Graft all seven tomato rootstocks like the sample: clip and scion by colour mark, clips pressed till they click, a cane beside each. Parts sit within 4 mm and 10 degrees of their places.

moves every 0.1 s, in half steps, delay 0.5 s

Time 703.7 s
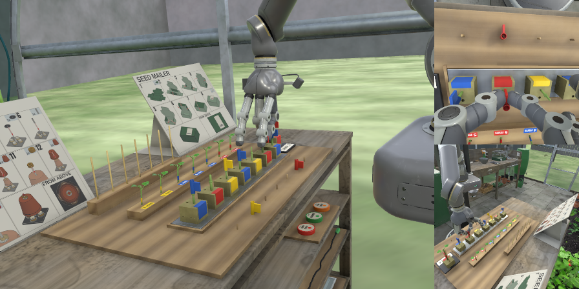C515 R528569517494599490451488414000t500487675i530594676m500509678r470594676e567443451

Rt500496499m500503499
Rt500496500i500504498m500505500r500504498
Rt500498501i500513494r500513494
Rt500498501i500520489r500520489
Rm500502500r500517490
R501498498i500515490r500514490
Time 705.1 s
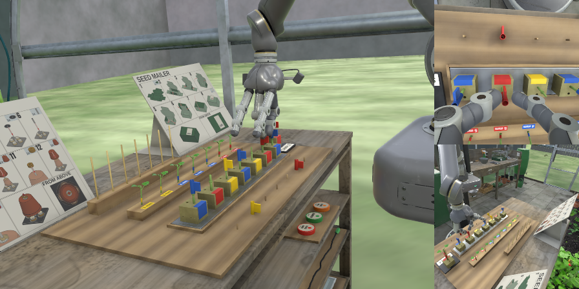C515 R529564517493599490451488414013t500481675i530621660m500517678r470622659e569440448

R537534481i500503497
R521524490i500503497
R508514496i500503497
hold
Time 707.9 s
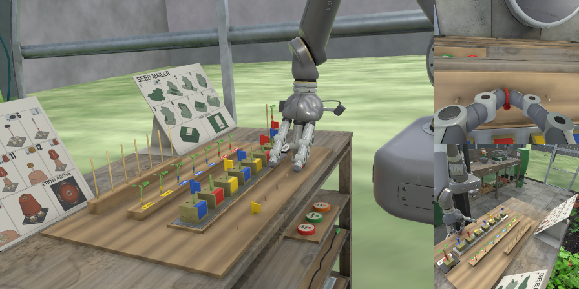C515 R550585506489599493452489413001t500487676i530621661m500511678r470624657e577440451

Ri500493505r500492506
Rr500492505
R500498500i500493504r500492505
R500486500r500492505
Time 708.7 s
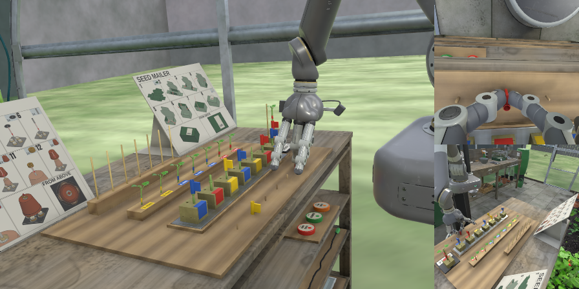C515 R550584506489599493452489413000t500488675i530607671m500510677r470607669e577440451

R433458434i500496502r500496502
R428466431498500496500
R425470429i500496502
R423470428
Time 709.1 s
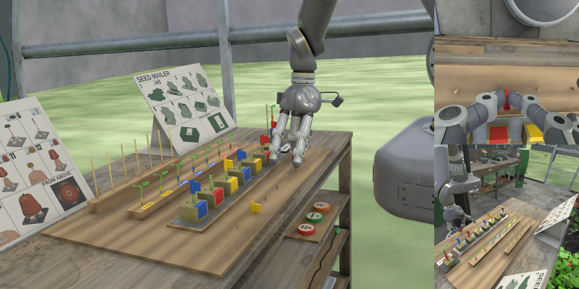C515 R545576502489599493452489413000t500488675i530601674m500510677r470599674e576435443

R425470429497498498500
R426470430
R425472432498500499500
R425474429498500499500
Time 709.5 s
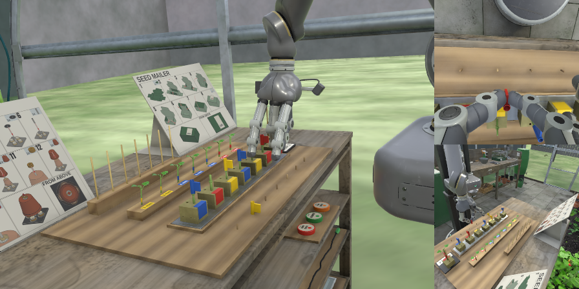C515 R529567487491599493452489413000t500488675i530597676m500510677r470595676e572429432

R425478429498500499500e474496471
R428494431497500498500e468502479
R435512438
R459528461
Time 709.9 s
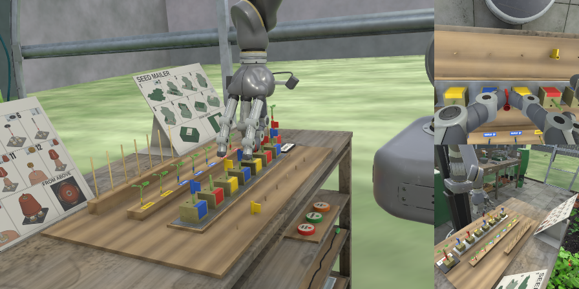C515 R513561471493599491452489413000t500488675i530596676m500510677r470595676e569427423

R482534483
R496524495
hold
hold
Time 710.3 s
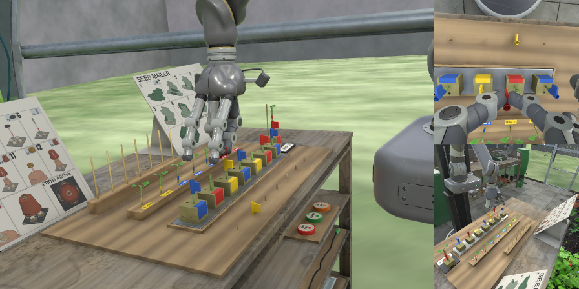C515 R497559456495599490452489413000t500488675i530596676m500510677r470595676e562427419

hold
R499502502
R499502502500502500500
R500504500
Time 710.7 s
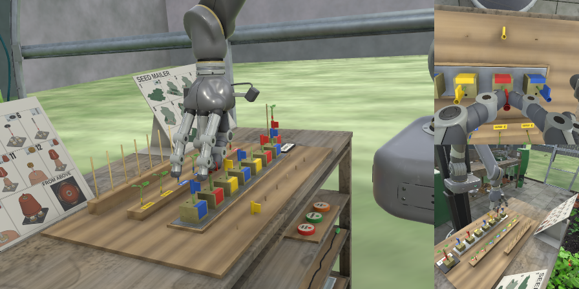C515 R494564454494599490452488413000t500488675i530596676m500510677r470595676e559429421

R500506500
R500508500
R500508500
hold
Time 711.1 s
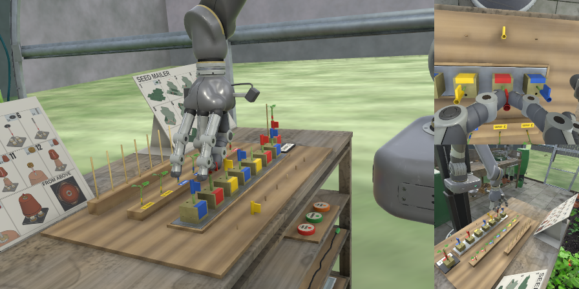C515 R494565454494599490452488413000t500488675i530596676m500510677r470595676e559429421

hold
hold
R502508501
R502516501
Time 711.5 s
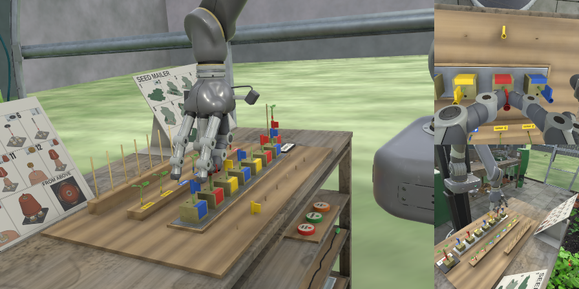C515 R494566454494599490451488413000t500488675i530596676m500510677r470595676e558430421

R500518500
R500516500
R500514500
R500514500
R500514500
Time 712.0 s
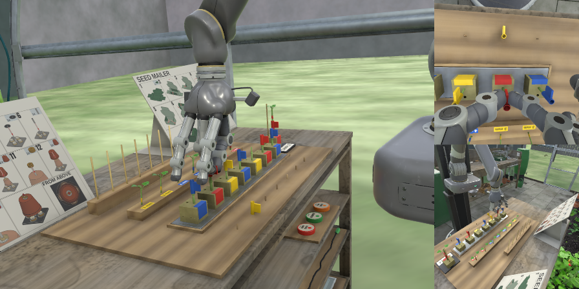C515 R494568454494599490451488413000t500488675i530596676m500510677r470595676e557430422

hold
hold
R500502500
R500494500
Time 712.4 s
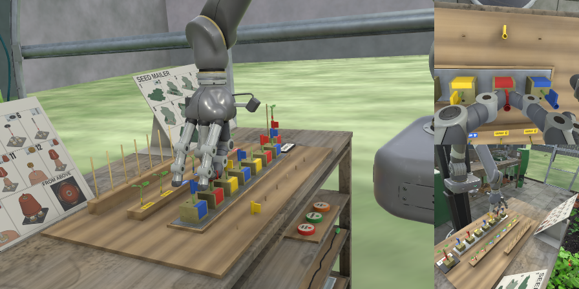C515 R494570454494599490451488413000t500489674i530596676m500510677r470595676e556431423

R500494500
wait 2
Rt500506498m500490496
Rt500501500m500499500
Rt500499500m500501500
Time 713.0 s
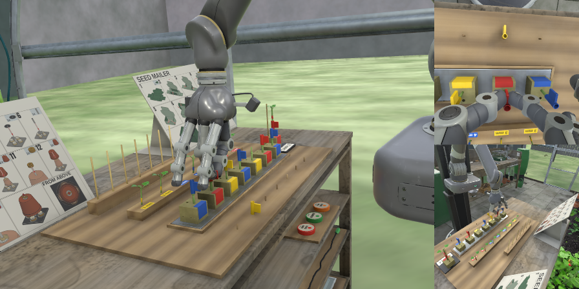C515 R494569454494599490451488413000t500488675i530596676m500510677r470595676e557431423

Rt500498499m500503499
Rt500496499m500503499
Rm500503500
Rt500497500i500505497r500505498
Rt500497501i500516491m500503501r500515492
Ri500520488r500517491
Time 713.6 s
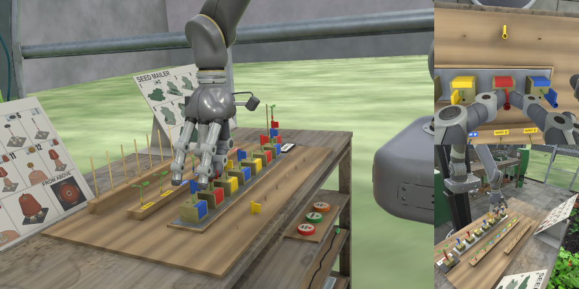C515 R494569454494599490451488413003t500486675i530596676m500512678r470595676e557430423

Rt500498501i500516490r500516490
R500488500i500514490r500514490
R500470500t500498500i500510492m500501500r500512491
R514472493r500509493
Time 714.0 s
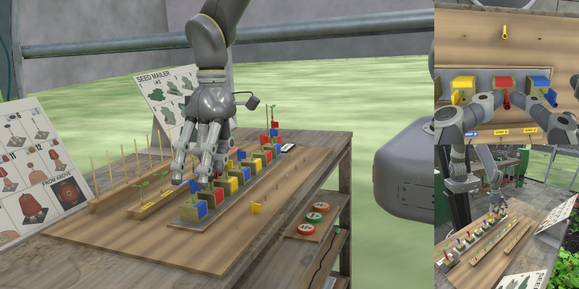C515 R494569454494599490451488413009t500483675i530601673m500515678r470600674e557430423

R539494478501500503500t500499500r500505496
R556518470i500502498
R565534466502498504500r500501499
R561542469
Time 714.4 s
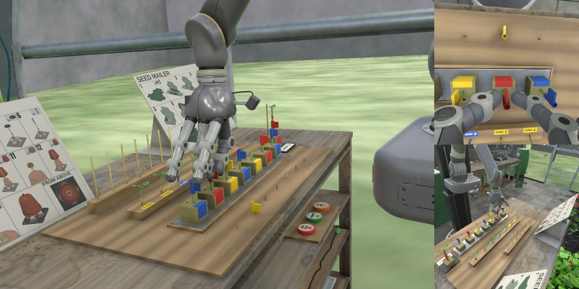C515 R494567454494599490451488413012t500482675i530619662m500516678r470617663e559429421

R555542471501498503500
R542538477501500503500
R527530484502500501500
R514520493
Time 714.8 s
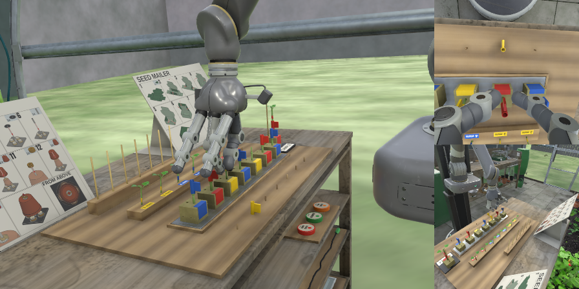C515 R503567449492599491452488413014t500480675i530624658m500517678r470625657e565426417

hold
hold
R500498500
hold
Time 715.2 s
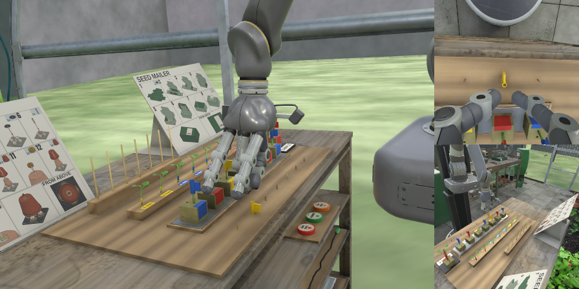C515 R514576443490599492453488413014t500480675i530625657m500517678r470624657e566425418

R500508500
R500520500502500504500
R500528500
R503528499501500503500
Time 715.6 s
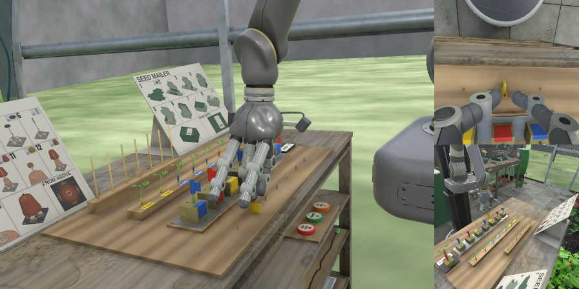C515 R515577443490599492453488413014t500480675i530625657m500517678r470625657e566426418

R501524498
R500516500
R500508500
hold
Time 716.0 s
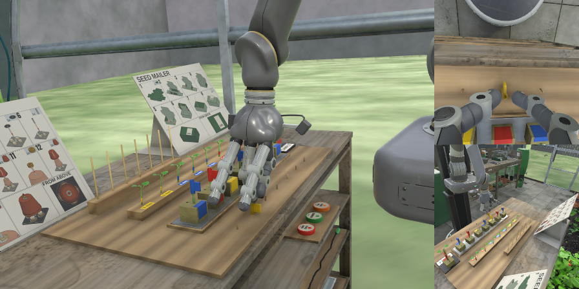C515 R515581443489599493453489412014t500480675i530625657m500517678r470625657e564427421

hold
Rt500503500m500496500
Rt500504500m500495500
hold
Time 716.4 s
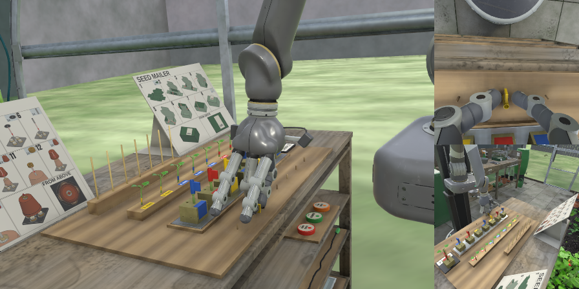C515 R515585443488599493453488412014t500480675i530625657m500517678r470625657e562429424

Rt500504500m500495500
Rt500504500m500495500
Rt500504500m500495500
Rt500499500m500499500
Rt500504498i500498502m500492496r500498502
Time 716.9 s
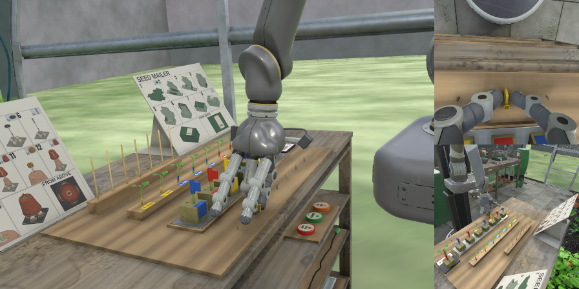C515 R515585443488599493453488412006t500484675i530625657m500513678r470625657e562429424

Rt500509496i500493506m500484492r500493506
Rt500514494m500479489
Ri500492506r500492506
Ri500492506r500492506
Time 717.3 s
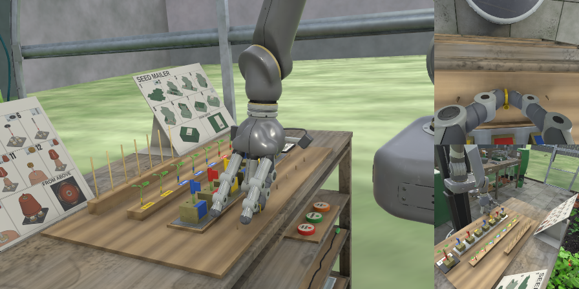C515 R515585443488599493453488412001t500486676i530625657m500510679r470625657e562429424

Ri500492506r500492506
Ri500492505r500492505
R500498500i500492505r500492505
R500486500i500492505r500492505
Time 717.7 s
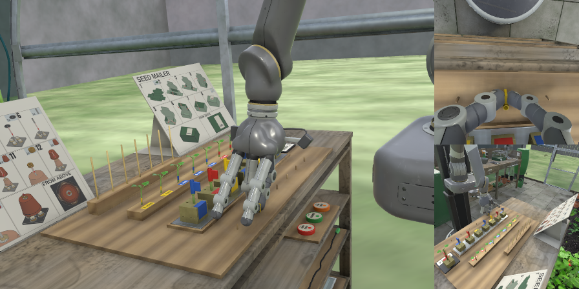C515 R515585443488599493453488412000t500487675i530618663m500508677r470618663e562429424

R501470503i500492505r500492505
R502452516i500492504r500493504
R503440535498500499500
R504444563498500496500
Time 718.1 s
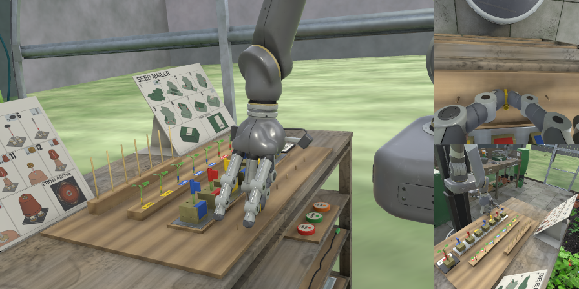C515 R515585443488599493453488412000t500487675i530607670m500508677r470607670e562429424

R505456583i500496502r500498501
R505468594498500496500
R505476597
R505482597499500497500
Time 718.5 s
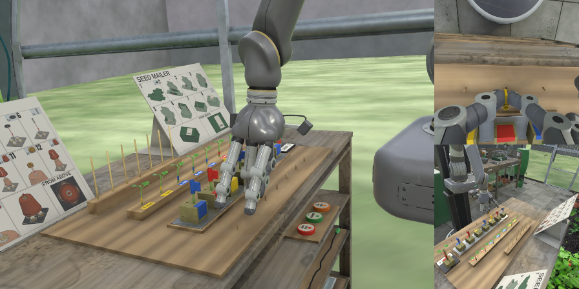C515 R516573448488599493453488412000t500487675i530598675m500508677r470599675e568425419

R506484595499502494500e485520538
R506484595e484522539
R506486595499500497500e489524543
R509488592
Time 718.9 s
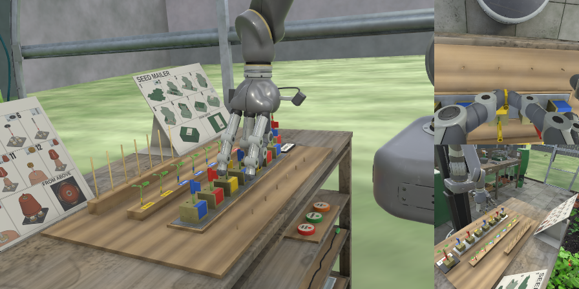C515 R517567466490599491453488412000t500487675i530595676m500508677r470598675e570426423

R507492584499500497500
R502504559
R501514534
R502510516
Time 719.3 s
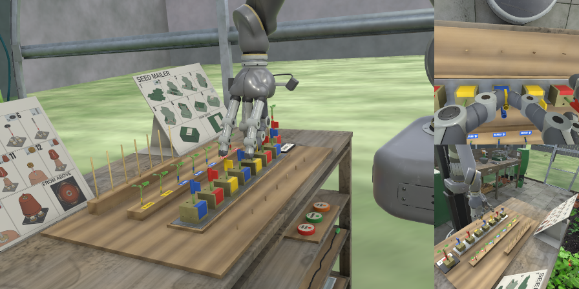C515 R519563487493599490453488413000t500487675i530594677m500508677r470598675e567431433

hold
hold
hold
R498500499504502498500
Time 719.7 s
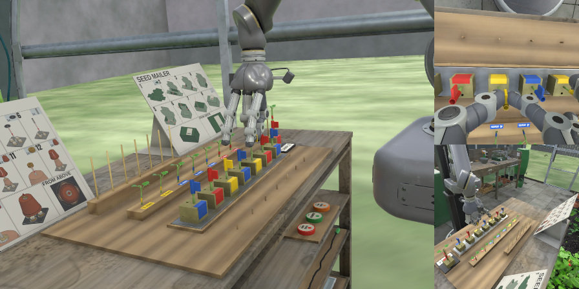C515 R520564501495599489453488413000t500487675i530594677m500508677r470598675e566437441

R497502498506504494500
hold
R499502497
R502504501
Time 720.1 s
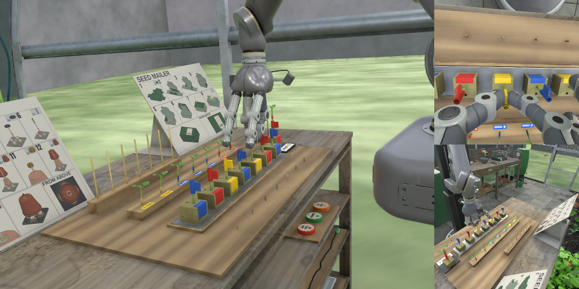C515 R520564502495599490452488413000t500487675i530594677m500508677r470598675e566437442

R500504500
R498506499
R500508500
hold
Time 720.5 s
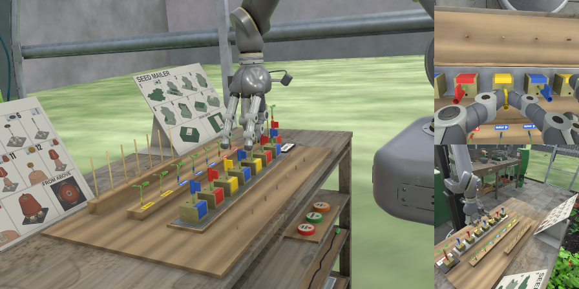C515 R520565501497600492451492413000t500487675i530594677m500508677r470598675e564436440

hold
hold
R501508498
R500516500
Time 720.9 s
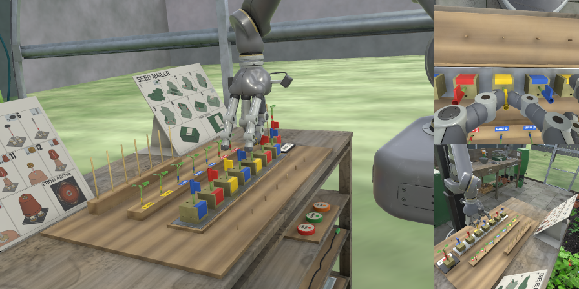C515 R520566501497600492451492413000t500487675i530594677m500508677r470598675e564437441

R498518499
R500516500
R500514500
R498516499
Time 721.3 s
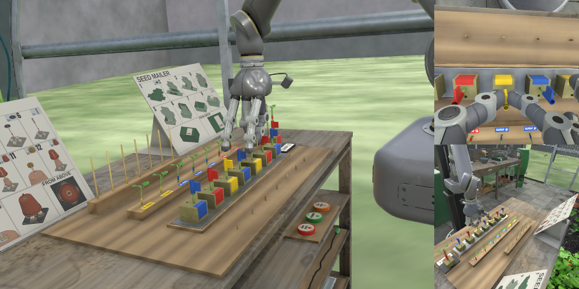C515 R520567501497600492451492413000t500487675i530594677m500508677r470598675e564437441

hold
Rm500481492r500499500
hold
hold
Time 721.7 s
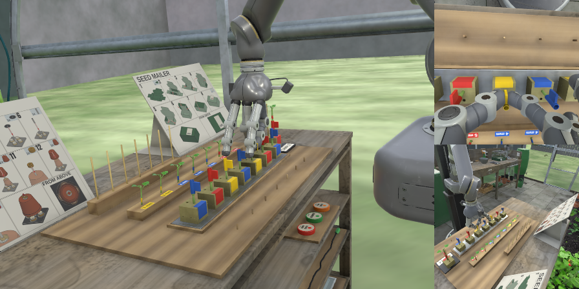C515 R520570502496600492451492413000t500488674i530594677m500509677r470598675e563438442

R498502499r500498501
R498492499
hold
R500494500
hold
R500496500
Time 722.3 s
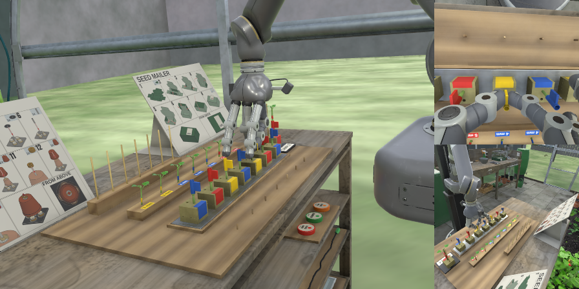C515 R520569502497600492451492413000t500487675i530594677m500509677r470596676e563438442

Rt500510495m500486493
Rt500503499m500495498
Rt500499500m500501500
Rt500498500m500502500
Rt500497500m500503500
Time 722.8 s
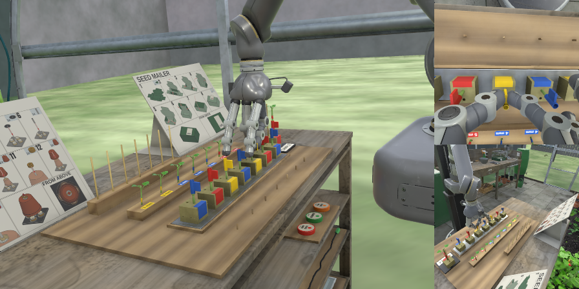C515 R520569501497600492451491413000t500486675i530594677m500509678r470595677e563438442

Rt500496500m500504500
Rt500495500i500515492m500506500r500515492
Rt500497500i500522487r500517491
Ri500523486r500517490
Ri500515489m500502500r500513491
Ri500510492r500510492
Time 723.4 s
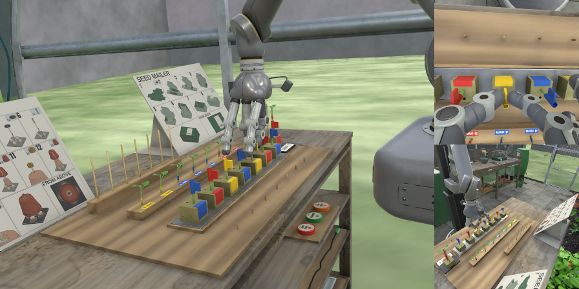C515 R520568502497600492451492413006t500483676i530594677m500512678r470595677e564438442

Rr500509493
R500496500i500504497r500507494
R500480500
R499464502500506500500
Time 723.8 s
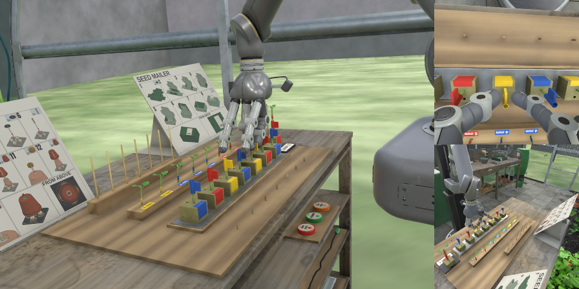C515 R520568501497600492451492413013t500480676i530619661m500517678r470616664e564438442

R498458511502538501500r500501499
R493462524502574501500i500501499
R492472531502590501500
R491482532502592501500r500501499
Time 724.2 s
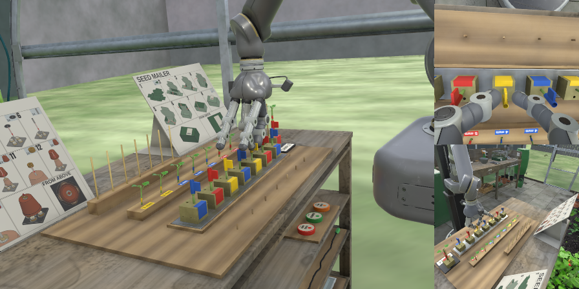C515 R520567502497600492451492413014t500480676i530625657m500517678r470624658e564437441

R490488529502590501500i500502498
R490492529504590501500
R490494529504590501500r500502498e463504483
R490494527503590499500e459508482
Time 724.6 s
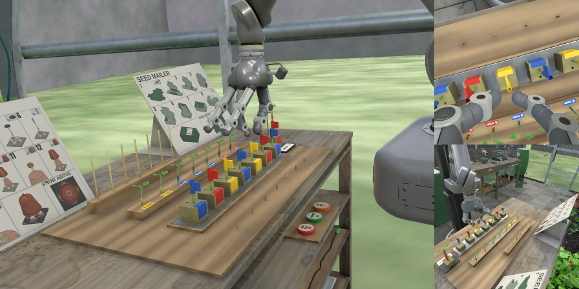C515 R518559506493600496417492445014t500480676i530623658m500517678r470623658e563435437

R491494525502592497500
R492496526502592497500
R491498525504590498500
R491498525504590498500
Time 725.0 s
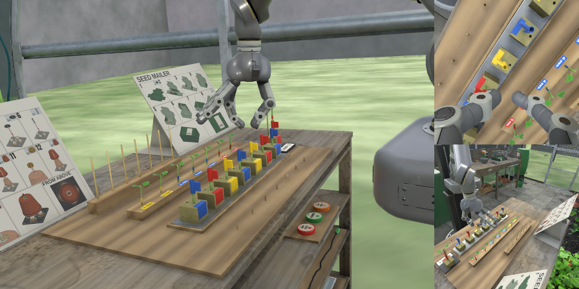C515 R516556514493600504402492520014t500480676i530623659m500517678r470623659e557436435

R491496525502590497500
R490496527501590498500
R491498528501590498500
R492498526499590497500
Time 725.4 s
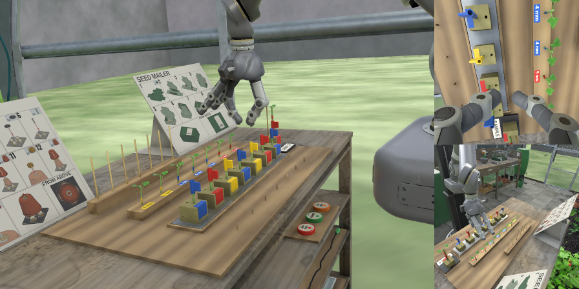C515 R515556519498600508432493573014t500480676i530623659m500517678r470623659e548440432

R490498527499590497500
R491500528499590497500
R493500529499590497500
R492498531498590499500
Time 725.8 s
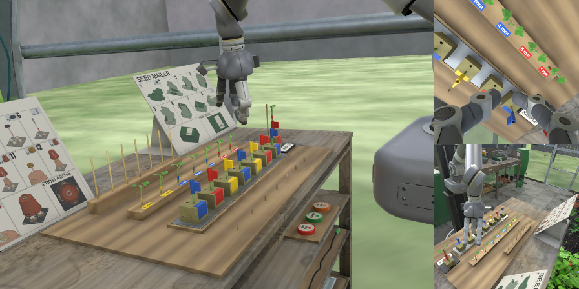C515 R513555525506600507495493600014t500480676i530623659m500517678r470623659e537447433

R492500531498590499500
R493502532498590499500
R491502535497590501500e499564549
R493502536497590501500
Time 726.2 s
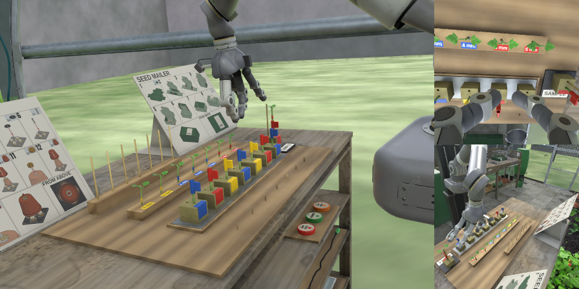C515 R511554531511599499567493574014t500480676i530623659m500517678r470623659e529459439

R492508538497590501500
R490514541498586503500
R487532549498566503500
R487548549499540502500
